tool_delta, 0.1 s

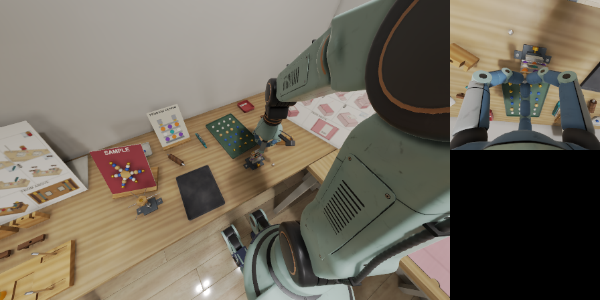R 155 496 362, 1 100 0, -99 1 -14, 7, tips 0 -11 132, 10 6 132, -10 6 133. Base. Head -28 55. Camera 605, 0 82 57, 100 0 0

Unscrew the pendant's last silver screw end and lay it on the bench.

R500499500500500444493t500508494i488493491m512491489
